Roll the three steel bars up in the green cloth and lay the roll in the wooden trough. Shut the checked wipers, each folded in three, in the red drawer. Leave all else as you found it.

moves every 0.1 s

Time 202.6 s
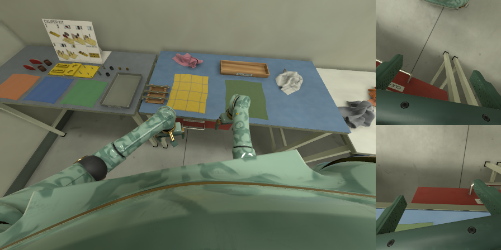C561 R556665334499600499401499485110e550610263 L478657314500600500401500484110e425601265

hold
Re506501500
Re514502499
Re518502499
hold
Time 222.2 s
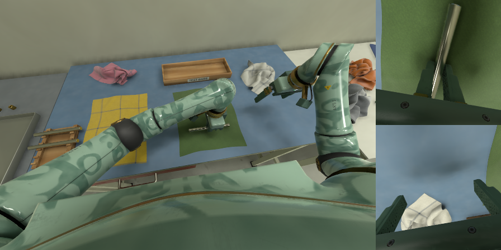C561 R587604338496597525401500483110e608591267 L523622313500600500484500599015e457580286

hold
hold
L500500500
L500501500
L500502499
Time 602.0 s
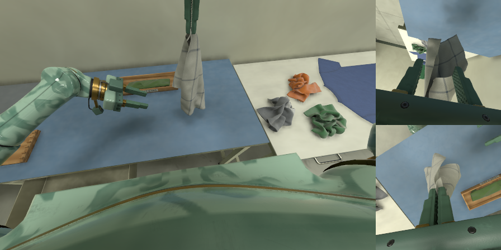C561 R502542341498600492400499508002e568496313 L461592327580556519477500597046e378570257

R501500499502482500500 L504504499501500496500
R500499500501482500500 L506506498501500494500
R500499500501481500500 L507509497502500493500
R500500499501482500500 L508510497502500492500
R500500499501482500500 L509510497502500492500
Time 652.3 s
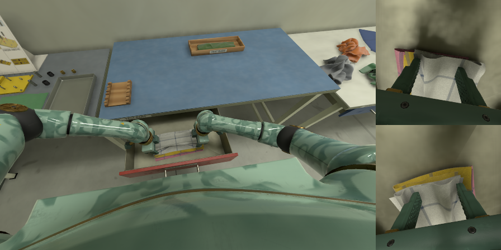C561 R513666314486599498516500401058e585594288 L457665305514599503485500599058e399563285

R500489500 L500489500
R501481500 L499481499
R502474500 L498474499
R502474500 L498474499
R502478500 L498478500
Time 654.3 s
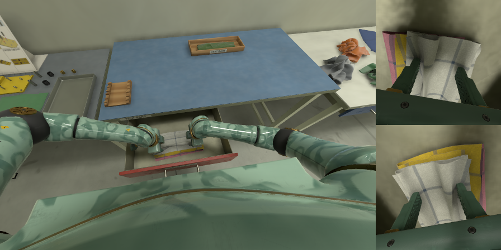C561 R505665316484598515515517403058e582596286 L463664309511598519485483597058e402566285

R500504499 L500504500
hold
R500500500
L500500500
hold
R500500500500500500504 L500500499500500500504
R501500499
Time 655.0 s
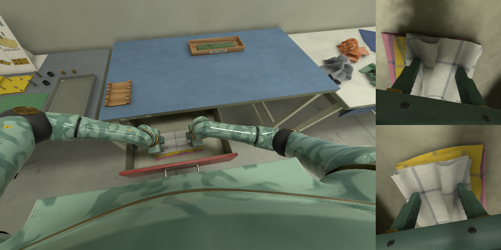C561 R505666316484598515515517403062e581596286 L463665309511598519485483597058e402567285

R502500498500500500503 L499500498500500500507
R502500498 L499500497
R502500498500500500504 L499500497500500500504
R502499498 L499500497
R501499498500500500503 L499500497500500500504
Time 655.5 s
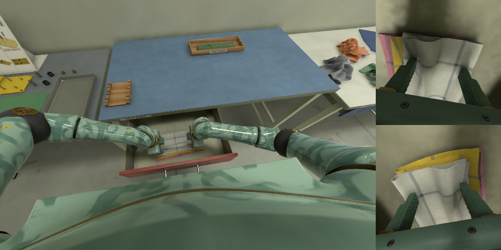C561 R506666315484598515515517403069e583596286 L463665308511598519485483597068e402567285

R501500498 L498500498
R502500497500500500504 L498500498500500500504
L499500497
R501500498
R501500499 L500500498
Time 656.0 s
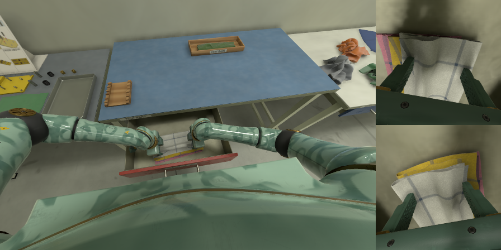C561 R507666314484598515515517403076e583596285 L462665307511598519485483597076e401567284

L500500499
hold
hold
R500497499499500500497 L500498500499500500497
R500495499497500500494 L500495499498500500493
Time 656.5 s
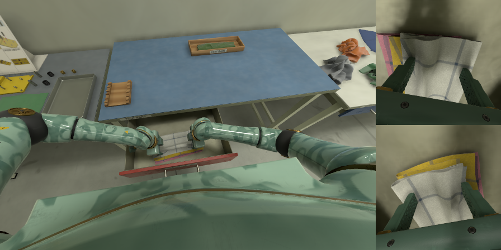C561 R507665314484598514515516402070e584596285 L462665307511598518485484598069e401566284

R500492499496500499500 L500492499496500499500
R501490498495500499497 L500490499495500499497
R504486499494500499500 L497487498494500499500
R508483500494500499496 L492483498494500499497
R512481502494500499500 L488480498494500499500
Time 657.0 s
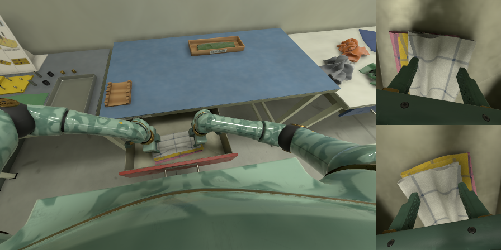C561 R510658313485599504515506401063e585593288 L460657306513599508484494599063e398560286

R513480502494500499497 L486480498495500500497
R512483502496500499500 L488483498496500500500
R509488502498500500500 L491488498497500500500
R505494500 L495494499
R501498500499500500500 L499498500
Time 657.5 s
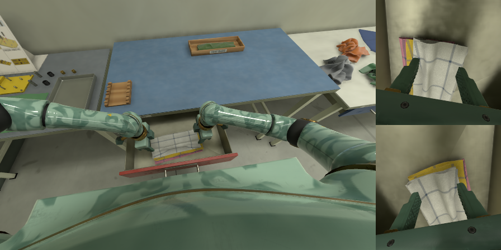C561 R514651314486599498515501401060e590589291 L455651305514599502484500599060e393553285

R500499500
hold
L500498500500500500497
R501495499 L499494500501500500500
R502490499 L499488499502500500496
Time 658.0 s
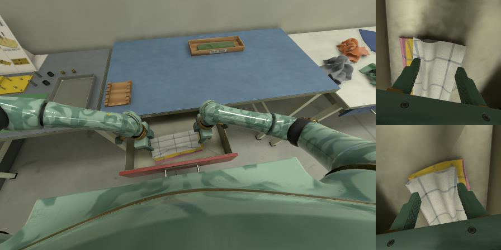C561 R515650314486599498515500401060e590588291 L455649305514599503484499599055e393552285

R503485499500501500500 L498483498504500500500
R503481498500502500500 L497480498505500501500
R504479498500502500500 L497479497506500501500
R505480498500502500500e507494502 L497480496507500501495
R506481498500502501500 L495484496507500501500
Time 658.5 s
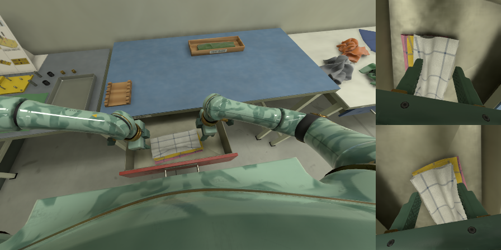C561 R516640314486599499512500401060e594584293 L454639304512598513484489598050e388546282

R506483498500502501500 L495488496507500501500e492494494
R507485498499502500500 L494492494508500502500
R509487497499503500500 L492495491510499503497
R511487497500503500500 L489497488512499503500
R513487496500502501500 L488496485513499503500e486518477
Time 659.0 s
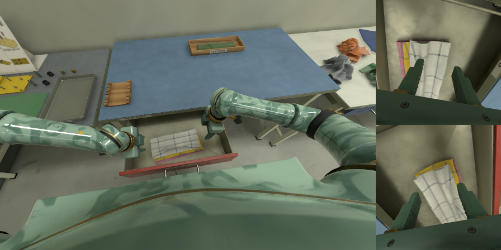C561 R522631312485599499507500400060e599580293 L449635299508594533485469594047e382547276

R515487496500502501500 L486496482515498504500e484526469
R517488496500503500500 L484496481516498505496e485527466
R518488496500503500500 L483496479517498505500e487525465
R518489496499502500500 L482496478517498506500e489525461
R518489495499502500500 L483495478517498506500e491523460
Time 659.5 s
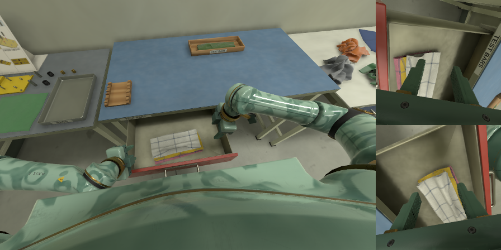C561 R531625310484599500502500400060e609574290 L439632288497580560486440579043e374561257

R517490496500502500500 L483496478517498506497e492519461
R517492496500502501500 L483496479516498505500e494513466
R515492497500502501500 L485496481514498505500e496510471
R513493497 L488497484512499504500e498508473
R511495498500501500497 L490498486510499503496e498506476
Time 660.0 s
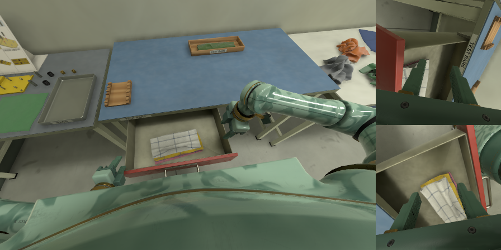C561 R539621309482598501499500400060e617567285 L431630278489561579490421560036e371568239

R507496498500501500497 L492498489507499502500
R505498499 L495498494505500502500
R503499500 L498499498
hold
L500500499
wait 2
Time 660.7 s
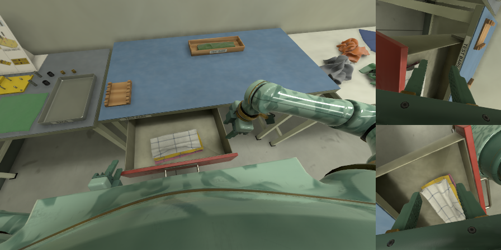C561 R541620308482598501498500400057e619566284 L429630275487556582491417555036e371569234

hold
B500498500
B498494500
B496487500
B494480500
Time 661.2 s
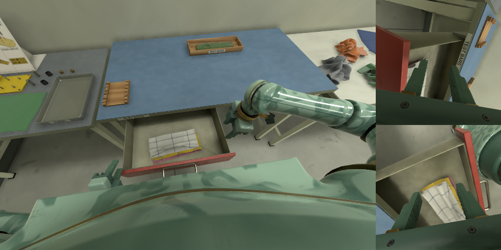C561 R542620308483598501498500400057e619566284 L430630275488556582491417555036e370569234

B492473500
B490468500
B489463500
B487459500
B487457500
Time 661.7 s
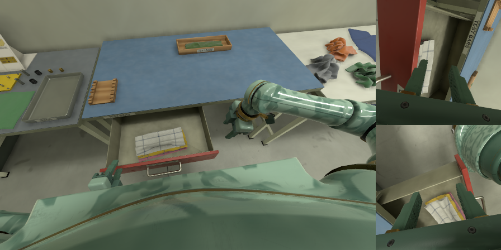C561 R541620308483598501498500400057e617566284 L429630275487556582491417555036e369569235

B487456500
B486455500
B486455500
B487457500
B488460500
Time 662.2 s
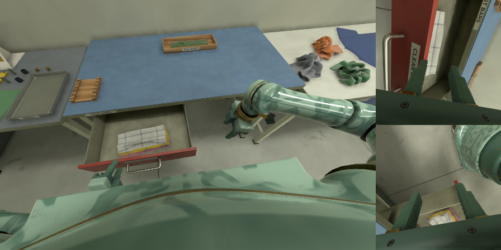C561 R541620308482598501499500400057e617566284 L429630275487556582491417555036e368569235

B489464500
B491469500
B492474500
B494481500
B496487500
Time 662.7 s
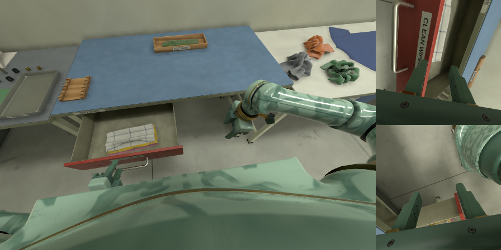C561 R541620308482598501499500400057e618566284 L429630275487556582492417555036e370569234

hold
hold
hold
hold
hold
